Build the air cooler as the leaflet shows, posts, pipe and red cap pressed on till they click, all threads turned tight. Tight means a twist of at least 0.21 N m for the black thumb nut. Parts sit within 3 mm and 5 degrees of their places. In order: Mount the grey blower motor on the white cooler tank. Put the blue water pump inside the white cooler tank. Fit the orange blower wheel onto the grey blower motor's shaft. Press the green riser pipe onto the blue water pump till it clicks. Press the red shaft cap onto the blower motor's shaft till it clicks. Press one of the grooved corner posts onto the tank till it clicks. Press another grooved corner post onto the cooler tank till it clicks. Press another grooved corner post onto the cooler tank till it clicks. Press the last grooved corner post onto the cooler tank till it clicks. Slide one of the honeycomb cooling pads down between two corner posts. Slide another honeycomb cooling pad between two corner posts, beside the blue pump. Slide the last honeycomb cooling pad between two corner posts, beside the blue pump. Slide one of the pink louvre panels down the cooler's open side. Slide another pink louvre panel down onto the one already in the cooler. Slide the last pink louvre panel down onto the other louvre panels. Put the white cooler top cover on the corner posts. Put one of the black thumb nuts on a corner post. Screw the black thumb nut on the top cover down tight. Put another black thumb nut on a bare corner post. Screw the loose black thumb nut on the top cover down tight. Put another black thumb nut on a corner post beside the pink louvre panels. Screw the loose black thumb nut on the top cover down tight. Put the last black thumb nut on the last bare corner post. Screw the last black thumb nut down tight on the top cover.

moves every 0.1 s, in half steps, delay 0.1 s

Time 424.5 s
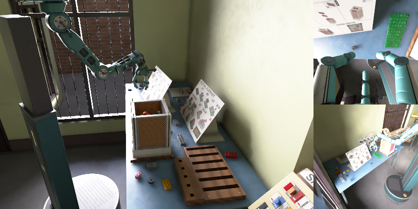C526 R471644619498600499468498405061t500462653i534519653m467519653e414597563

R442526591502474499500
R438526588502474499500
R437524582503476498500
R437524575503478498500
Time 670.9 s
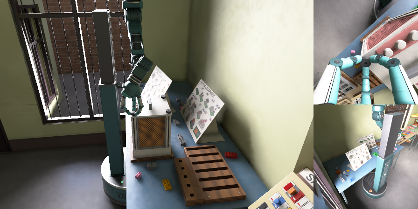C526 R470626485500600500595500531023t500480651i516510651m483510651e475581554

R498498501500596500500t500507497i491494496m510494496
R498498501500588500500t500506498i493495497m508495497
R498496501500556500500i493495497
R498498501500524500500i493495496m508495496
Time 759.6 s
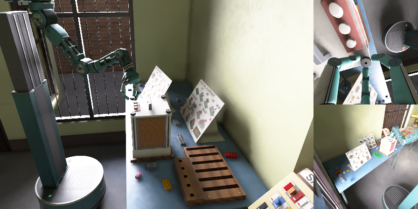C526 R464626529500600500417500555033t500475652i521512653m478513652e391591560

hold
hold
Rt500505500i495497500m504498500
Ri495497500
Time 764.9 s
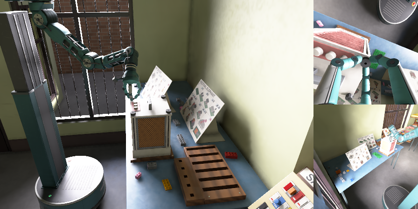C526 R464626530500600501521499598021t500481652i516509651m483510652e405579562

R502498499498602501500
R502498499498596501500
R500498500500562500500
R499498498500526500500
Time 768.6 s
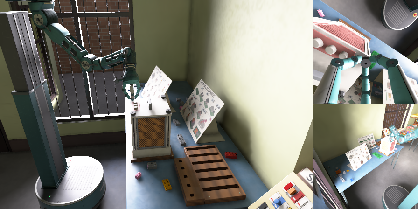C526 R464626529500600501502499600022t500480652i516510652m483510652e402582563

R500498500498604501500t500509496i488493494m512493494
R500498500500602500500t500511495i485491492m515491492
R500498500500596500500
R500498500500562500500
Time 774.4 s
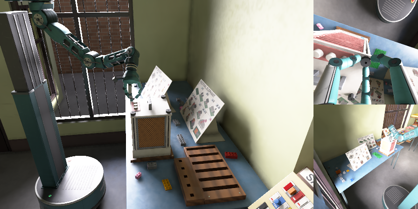C526 R465626530500600501489499599030t500476652i520512652m480512652e399585563

R499500498499398498500i502501501m499501501
R500500500500396500500
R499500498500404500500
R499500498499438498500
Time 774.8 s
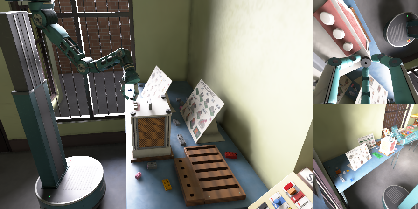C526 R465626530500600500425500567033t500475652i522513652m478513653e392591560

R499500498500474500500
hold
hold
R501502502500502500500t500502500i498499500m503498500
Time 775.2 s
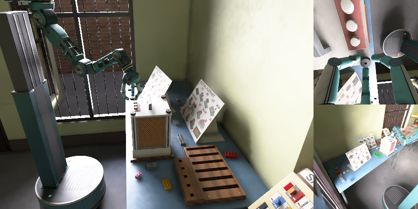C526 R464626529500600500414500551034t500475652i522513652m478513653e391591560

R500500500500504500500t500504500i496497500m505497500
R498500501500506500500t500504500
R498500501500514500500t500501500i498499499m502499499
R500500500500546500500t500504498i493496497m507496496
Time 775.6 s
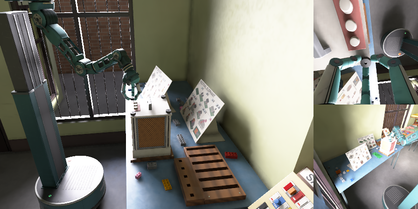C526 R464626530500600500416500554026t500479652i519511653m482510653e391591560

R500500500500580500500t500509496i488493494m513493493
R503500501500598500500t500511495i487492493m515491492
R503498501500604500500t500512495i487492493m516491492
R502498499500604500500t500511495m515491492
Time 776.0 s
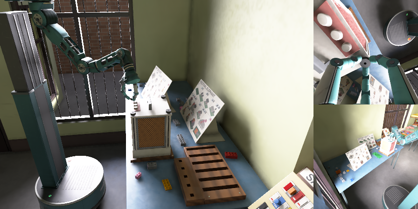C526 R464626530500600501457499590021t500480651i516509651m484509652e397587563

R502498499498604501500
R502498499498604501500
R502498499498604501500
R501498497500604500500
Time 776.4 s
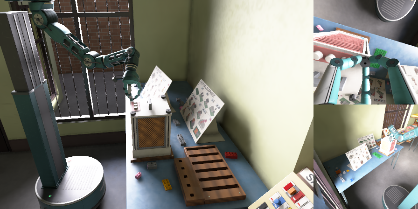C526 R464626530500600500529500596021t500480651i516509651m484509652e407576562

R501498497500598500500
R498498497500562500500
R498496497501524502500
hold
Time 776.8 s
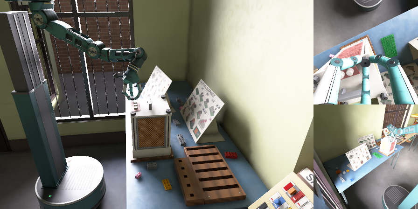C526 R465626530500600499575500566021t500480651i516509651m484509652e414564559

hold
Rt500508496i490494495m511493494
R499498498502498499500t500503499i497498498m504498498
R499498498502496499500t500499500i501500500m499500500
R499498498502486499500t500499500
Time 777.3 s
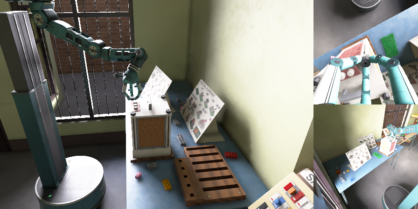C526 R465626530500600500575500566023t500479652i517510651m483510652e414564558

R500498500502454499500t500498500i501501500m499501500
R500500500500418500500t500498500i501501500m498501500
R498502501500400500500t500498500i500500499
R498502501500396500500i500500499
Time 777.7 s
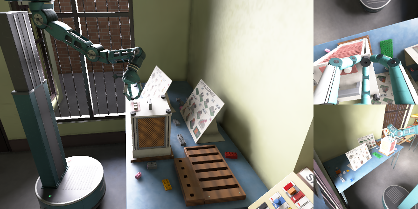C526 R465626529500600500543500590028t500477652i519511652m482511652e407576562

R498500501500396500500t500501500
R497500499500396500500t500501500i501501500m499501500
R499500498500398500500
R499500498499398498500
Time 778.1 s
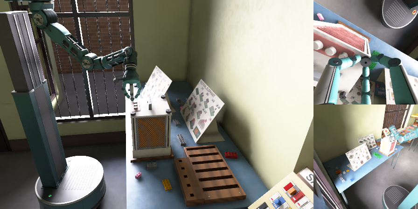C526 R464626530499600500471499596029t500477652i519511651m480511652e397587563

R500500500499396498500t500499500i501501501m499501500
R499500498500404500500t500498500
R500500500500438500500i502501501m499501500
Rt500499501
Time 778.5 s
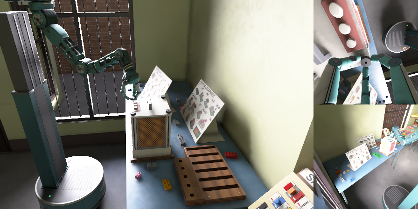C526 R465626529500600500417500556031t500476652i521512652m479512652e391591560

R500500500502496499500
hold
R500500500500500500500t500499500
Rt500503500i498499500m502499500
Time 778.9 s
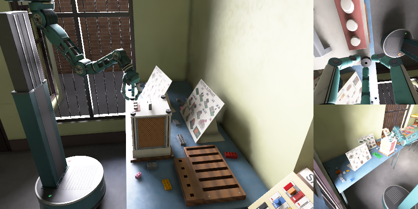C526 R465626530500600500414500551033t500475653i521512652m479512652e391591560

Rt500505500i496498500m504498500
R497500499500502500500t500505500
R497500499500506500500t500501500i499499500m501500500
R500500500500514500500t500505498i494497498m505497498
R500500500501546502500t500509496i489494495m510494495
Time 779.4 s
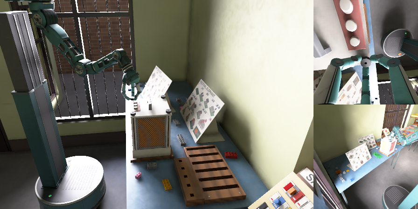C526 R464626529500600500416500554026t500479653i518511652m482511652e391591560

R500500500501580502500t500507497i492495496m508495496
R501500502500600500500t500508497i492495496m509495496
R501500502498604501500t500508496i490494495m511494495
R501500502498604501500t500510496i489493494m512493494
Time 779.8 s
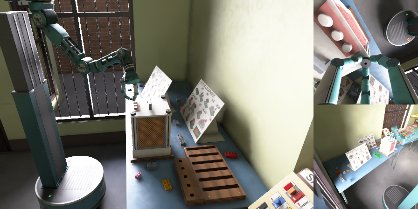C526 R464626529500600501457499590022t500481652i517510652m483510651e397587562

R501498502500604500500t500511495i487493493m514492493
R501498502500602500500i486492493
R501498502500604500500
R503498501498604501500
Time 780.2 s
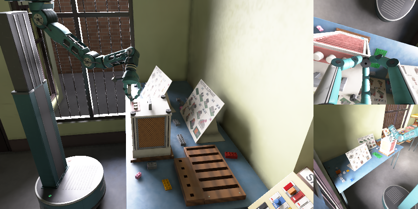C526 R464626529500600501529499596021t500481652i516509651m483510651e407576562

R502498499500596500500
R500498500500562500500
hold
R502498499500504500500t500509496i489494494m512493494
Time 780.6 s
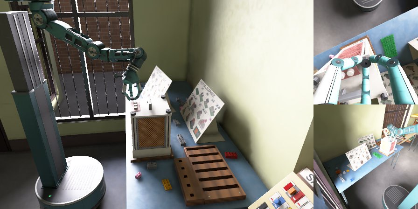C526 R464626530500600500575500566021t500481652i516509652m483510651e414564558

Rt500507497i491495495m509495495
hold
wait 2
R502498499i490495495m510494495
R504498499t500509496i488494494m512493494
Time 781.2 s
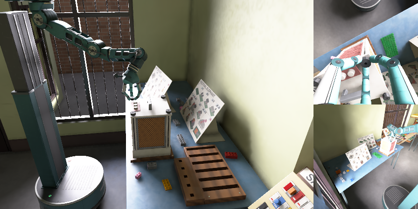C526 R464626529500600500575500566022t500481652i517510651m483510651e414564558

Rt500510495i486493493m513492493
Rt500511495m514492493
Ri486492492
hold
Rt500506498i493496497m507496497
Rt500500499i500500501m500500499
R503498498500496500500t500499500i501500500m499500500
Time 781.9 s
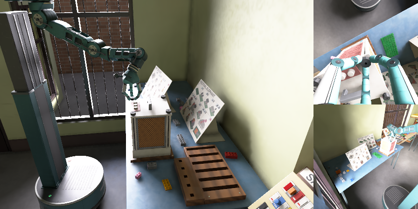C526 R464626529500600500575500566023t500480652i517510652m483510651e415563558

R503498498500494500500t500499500i501501500m499501500
R502500499500472500500t500498500i501501499m498501500
R501502502502436499500i501501499
R499502503500408500500t500498499
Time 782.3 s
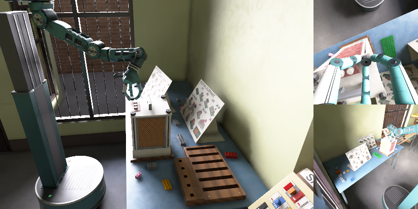C526 R465626529500600501559499581028t500478652i520511652m481511651e412569560

R498500501500398500500
R497500499500396500500t500499500
R497500499500396500500m499501500
R497500499499396498500
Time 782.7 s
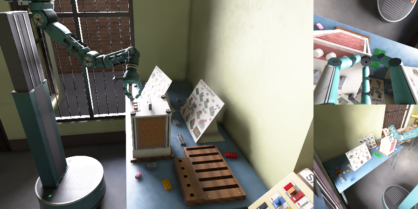C526 R465626530500600501489499599030t500476652i520512652m480511651e401583563

R499500498499396498500t500499501i501500501m499501501
R499500498500396500500m499501501
R499500498500398500500
R499500498500420500500i501500500
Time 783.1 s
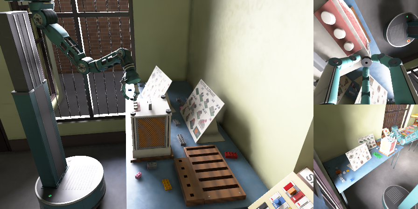C526 R465626529500600500425500566033t500475653i521512653m479512652e393590561

R499500498499458498500m499500500
hold
hold
hold
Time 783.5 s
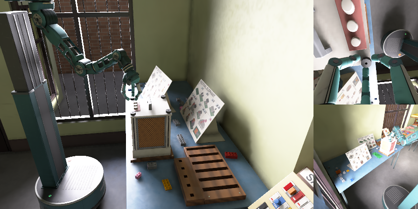C526 R465626529500600500414501551033t500475653i522513652m478512652e391591560

hold
hold
R498500501501500502500
R497502502
hold
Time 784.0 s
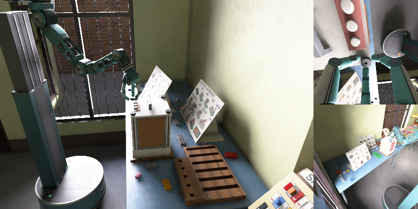C526 R465626529500600500414500551033t500475653i522513652m478513652e391591560

hold
R500498500
Rt500503500i498499500m502499500
Rt500505500i496498500m504498500
R500500500500502500500t500505500i496498500
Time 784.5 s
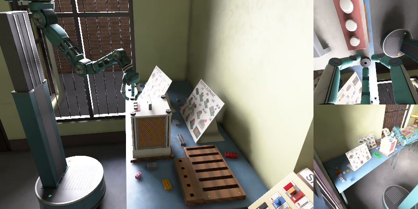C526 R464626529500600500414500551030t500478653i520512652m480512652e391591560

R500500500500506500500t500502500i499499500m501499500
R500500500500514500500t500505498i495497498m505497498
R498502501500546500500t500507497i492495496m508495496
R498502501500580500500t500506497i494497497m506496497
